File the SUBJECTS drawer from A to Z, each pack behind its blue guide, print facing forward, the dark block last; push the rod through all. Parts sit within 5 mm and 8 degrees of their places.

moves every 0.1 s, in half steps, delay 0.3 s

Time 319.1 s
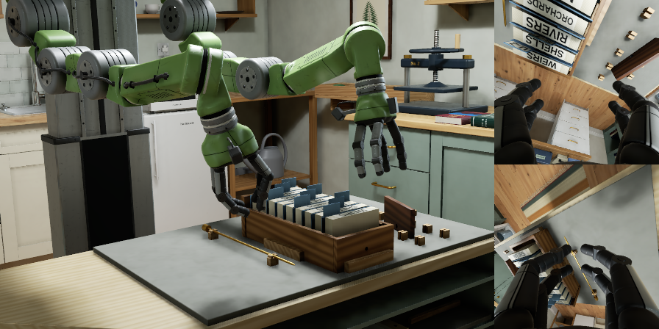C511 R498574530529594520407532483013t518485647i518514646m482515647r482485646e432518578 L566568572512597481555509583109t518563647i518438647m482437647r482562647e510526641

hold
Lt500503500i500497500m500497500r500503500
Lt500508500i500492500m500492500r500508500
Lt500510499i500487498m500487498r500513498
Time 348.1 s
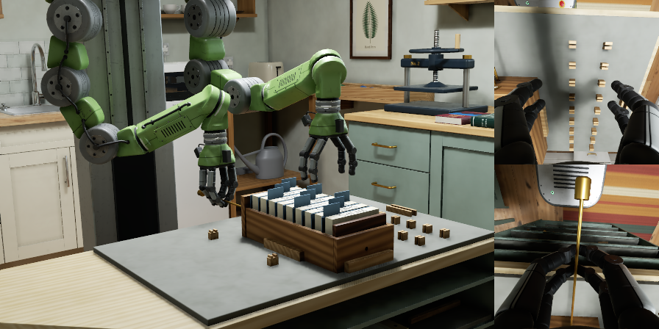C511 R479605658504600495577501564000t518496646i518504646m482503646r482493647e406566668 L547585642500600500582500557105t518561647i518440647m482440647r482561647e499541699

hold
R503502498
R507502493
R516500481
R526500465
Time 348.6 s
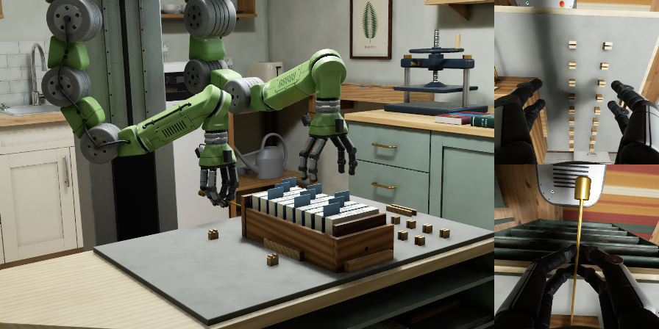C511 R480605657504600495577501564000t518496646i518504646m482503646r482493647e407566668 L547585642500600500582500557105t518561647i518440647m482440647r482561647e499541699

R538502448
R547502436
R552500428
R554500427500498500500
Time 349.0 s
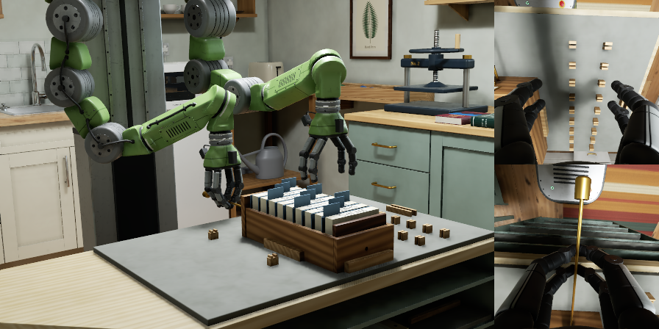C511 R484605651503600495577501564000t518496646i518504646m482503646r482493647e410566667 L547585642500600500582500557105t518561647i518440647m482440647r482561647e499541699

R552502428
R550500432
R543500443
R532500457
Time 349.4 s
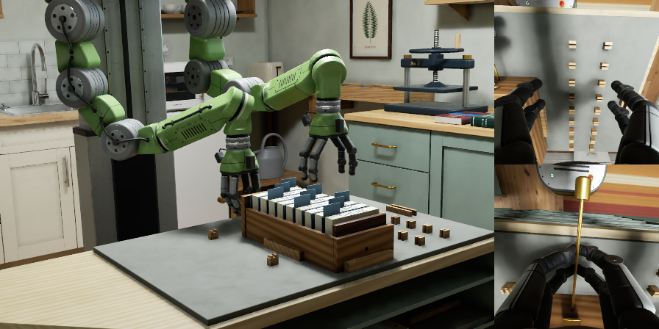C511 R496605633503600496576501565000t518496646i518504646m482503646r482493647e425562659 L547585642500600500582500557105t518561647i518440647m482440647r482561647e499541699

R519500474
R510500489
hold
hold
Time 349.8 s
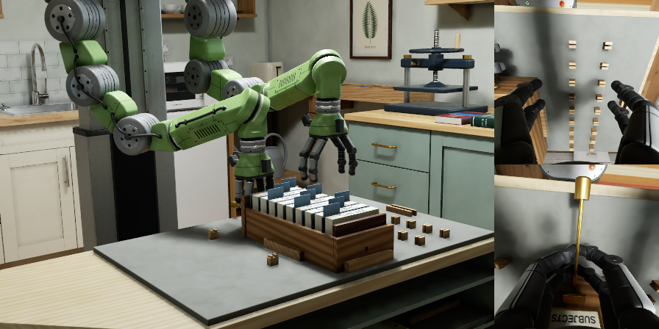C511 R503605624503600496576501565000t518496646i518504646m482503646r482493647e432559655 L547585642500600500582500557105t518561647i518440647m482440647r482561647e499541699

hold
Rt500499500i500501500m500500499r500500499
Rt500495500i500504500m500505500r500497500
Rt500491500i500509500m500510500r500493500
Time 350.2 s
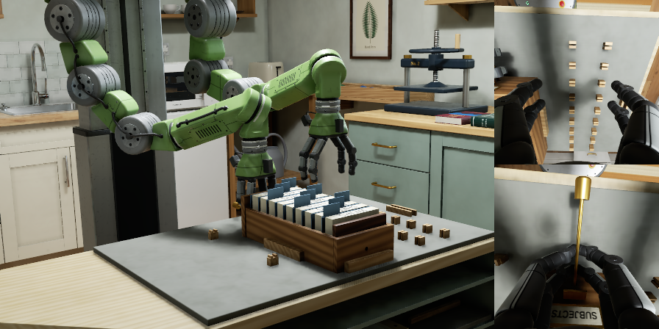C511 R504605623503600495576501565000t518496646i518504646m482503646r482493647e433558654 L547585642500600500582500557105t518561647i518440647m482440647r482561647e499541699

Rt500491500i500508500m500511501r500493500
Rt500494500r500495500
hold
hold
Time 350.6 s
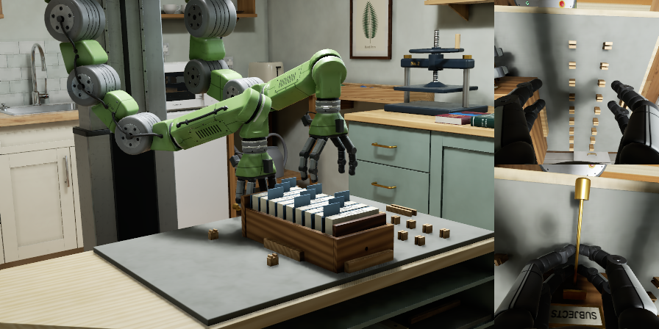C511 R504605623503600495576501565004t518490646i518510646m482508646r482489646e433558654 L547585642500600500582500557105t518561647i518440647m482440647r482561647e499541699

Ri500501500
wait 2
R501494502
R501478502
R499466506
R494464513497502499500
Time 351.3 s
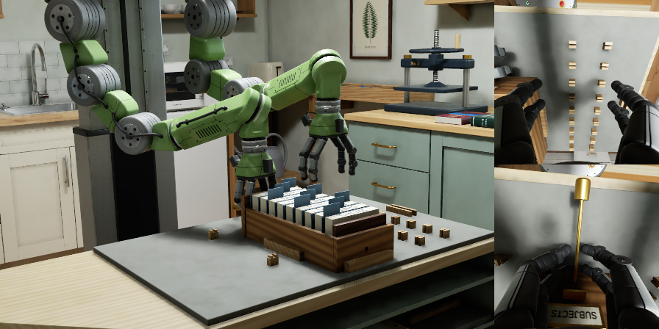C511 R504605623503600495576501565013t518486646i518514646m482514647r482486646e433558654 L547585642500600500582500557105t518561647i518440647m482440647r482561647e499541699

R483474529495502496500t500505500i500496500m500494500r500504500
R469488549491504494500
R456498569488506491500t500505500i500495500r500505500
R448502579486508490500t500505500i500495500m500494499r500505500
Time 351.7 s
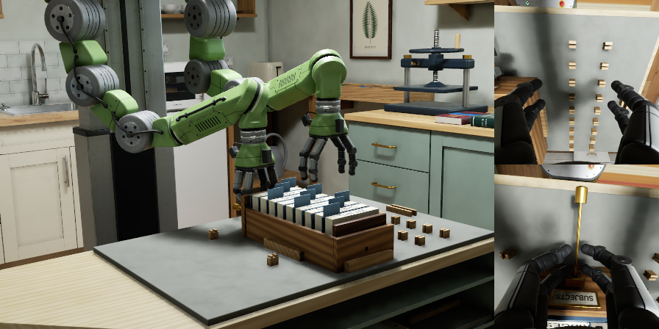C511 R503598624504600494577501564013t518486646i518514646m482514647r482486646e433557655 L547585642500600500582500557105t518561647i518440647m482440647r482561647e499541699

R447504582485508488500t500505500i500495500m500495500r500505500
R447504582485506491500t500504500i500495500m500496500r500505500
R454504571488506491500t500502499i500497499m500497499r500503499
R467504553491504494500t500506497i500491496m500491496r500509496
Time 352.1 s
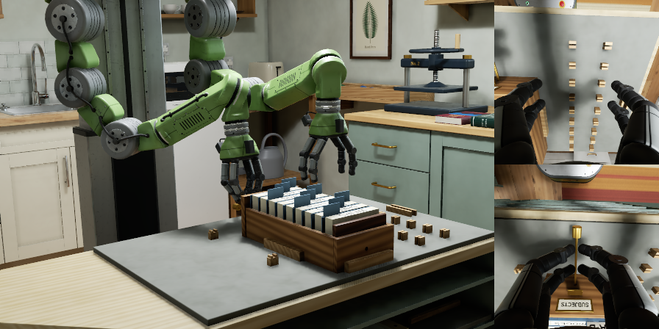C511 R494596636511598486579500561002t518492646i518510647m482508647r482491646e420563663 L547585642500600500582500557105t518561647i518440647m482440647r482561647e499541699

R482514532493502497500t500505498i500494497m500493497r500506497
R496528512497502499500i500494498
R503536501t500504499r500506498
R505536497
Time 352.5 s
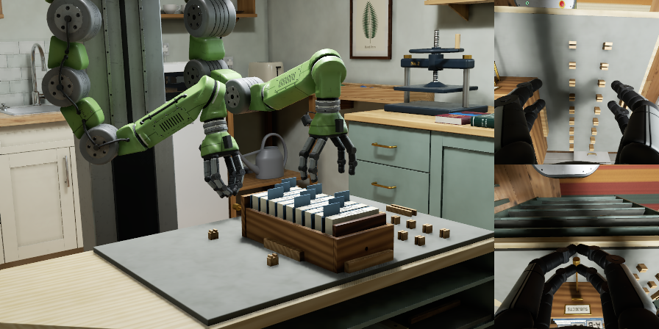C511 R484596651517595476582500558000t518494646i518507647m482506647r482493647e405567668 L547585642500600500582500557105t518561647i518440647m482440647r482561647e499541699

R506528494i500495498r500505498
R508514490t500503498m500494497
R516506481
R527502467m500495497
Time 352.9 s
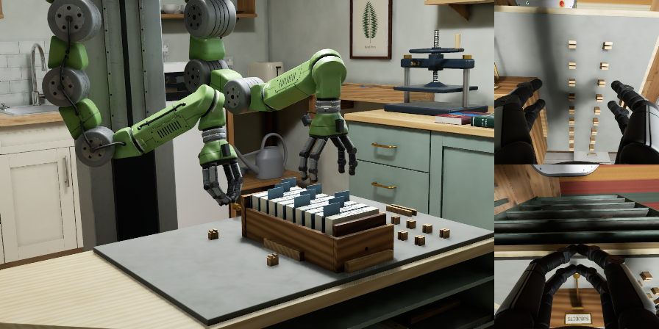C511 R484604651517595474582501557000t518495647i518507647m482505647r482493647e402569668 L547585642500600500582500557105t518561647i518440647m482440647r482561647e499541699

R535500455m500495498
R541500444
R543500440m500495498
R545500439
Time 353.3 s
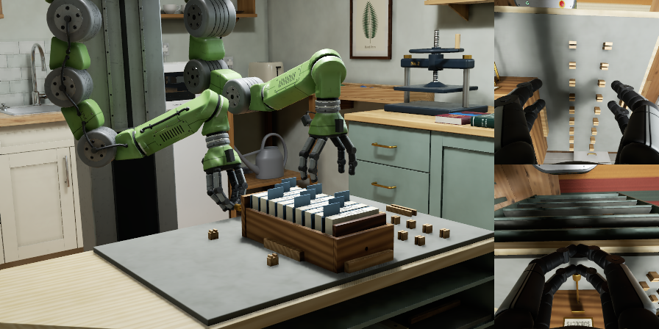C511 R487605647517595475582500557000t518494646i518507647m482505647r482493647e405568668 L547585642500600500582500557105t518561647i518440647m482440647r482561647e499541699

R541498444
R536498452r500504498
R528500462
R521500473t500503499
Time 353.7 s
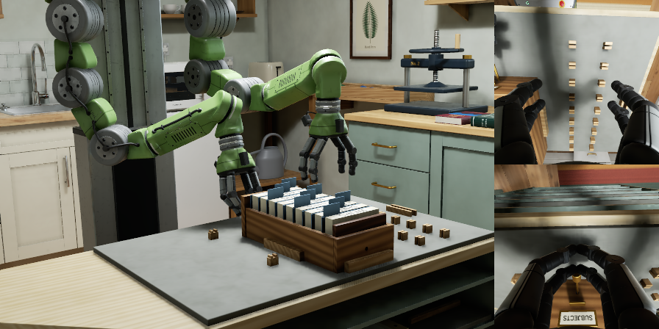C511 R496605633517595475582501557000t518494646i518507647m482506647r482493647e415567665 L547585642500600500582500557105t518561647i518440647m482440647r482561647e499541699

R514502484i500496498
R510500489
R506502494t500503498m500496498
hold
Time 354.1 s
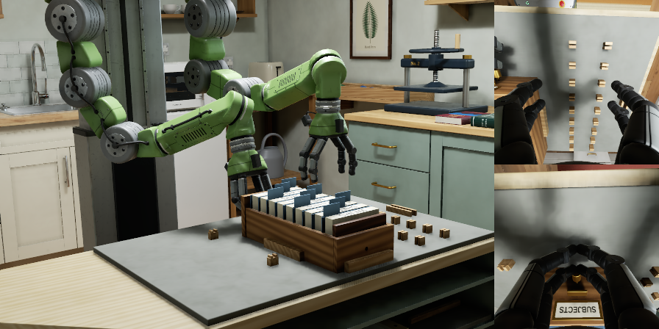C511 R503604624517595475582501557000t518494646i518507647m482506647r482493647e422565661 L547585642500600500582500557105t518561647i518440647m482440647r482561647e499541699

R500498507t500502498
R490496518
R478488530501500502500
R467480534505500504500 L503500505
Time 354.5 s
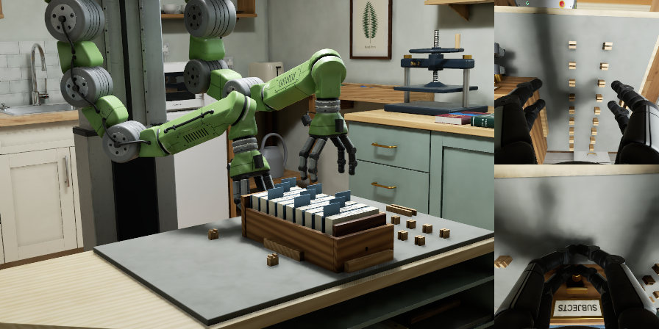C511 R504604623517595475582500557000t518494646i518507647m482506646r482493646e423564661 L547585642500600500582500557105t518561647i518440647m482440647r482561647e499541699

R457464526509500506500t500499500i500500499m500499499r500500499 L509496511
R452448513514500510500t500486502i500513501m500514501r500487501 L519492519
R450438503518500515500t500472501i500528501m500529501r500472501 L526488524
R448436499521500515500t500473500i500531500m500532500r500469500 L533486527
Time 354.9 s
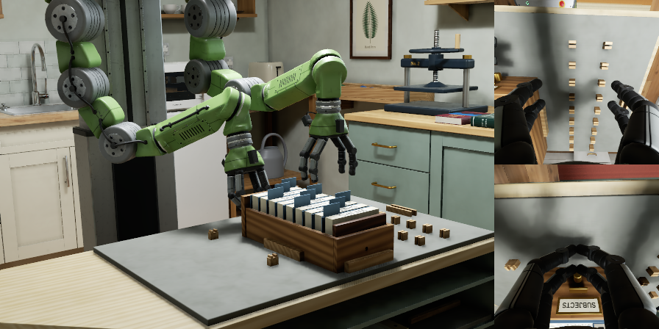C511 R499601628516596476582500557000t518494646i518507646m482506646r482493646e420565662 L548585642500600500582500557105t518561647i518440647m482440647r482561647e499541699

R451436500520500513500t500481499r500478499 L537484529
R453438501518500515500i500510499m500511499r500490499 L535484530
R459448502515500512500m500503500 L527486525
R472464503510500508500 L519492519
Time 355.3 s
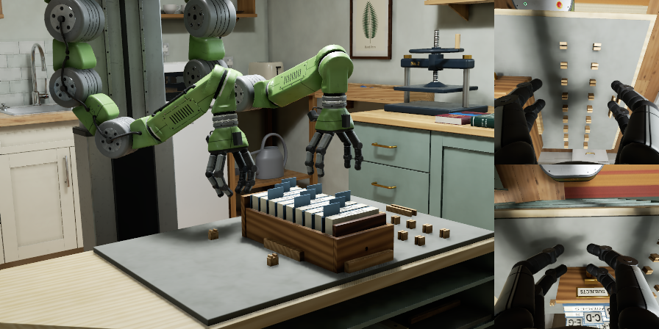C511 R488589629508599488582500557044t518469647i518529647m482529648r482471647e419560661 L553582646500600500582500557105t518561647i518440647m482440647r482561647e501540700

R485482502506500506500 L512496512
R497494502t500501500
Ri500499500m500499500r500501500
hold
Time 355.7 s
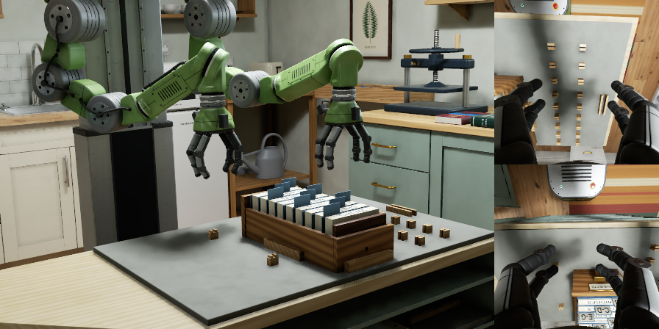C511 R478577629501600499582500558062t518461647i518539646m482539647r482461646e415543660 L559578652500600500582500557105t518561647i518440647m482440647r482561647e504537701

hold
hold
hold
hold
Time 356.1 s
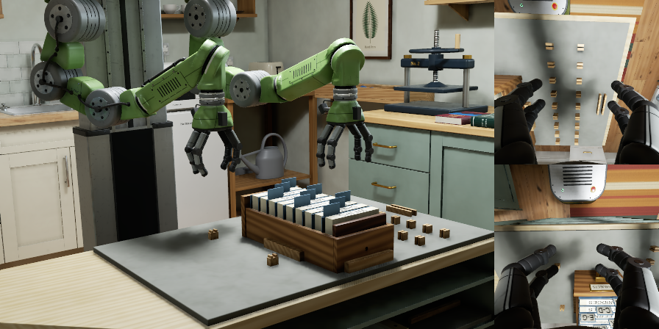C511 R478577629500600500582500558060t518462647i518538646m482538647r482462647e415542660 L559578651500600500582500557105t518561647i518440647m482440647r482561647e504537701

hold
hold
hold
hold
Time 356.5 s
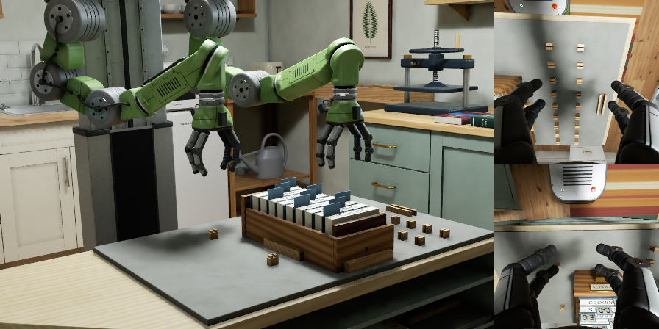C511 R478577629500600500582500558060t518462647i518538646m482538647r482462647e415542660 L559578652500600500582500557105t518561647i518440647m482440647r482561647e504537701

hold
hold
hold
hold
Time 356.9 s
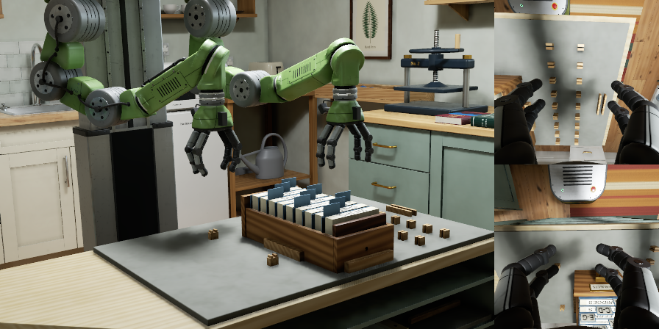C511 R478577629500600500582500558060t518462647i518538646m482538647r482462647e415542660 L559578652500600500582500557105t518561647i518440647m482440647r482561647e504537701

done
